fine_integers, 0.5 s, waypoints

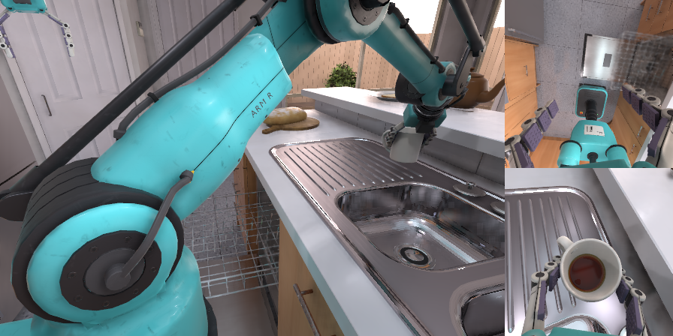R 449 -894 988, 57 -30 -77, -46 -89 0, 76. L 655 121 1263, 0 0 -100, 34 -94 0, 116. Camera -169 -276 1240, 90 -18 -40, -21 -98 -3
44912,-89367,98836,27301,-6697,9855,7582,65549,12130,126293,30899,5470,-43,11599

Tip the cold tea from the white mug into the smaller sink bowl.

44368,-89044,99636,27257,-6698,9916,6618,65613,12137,126312,30946,5335,-20,11600
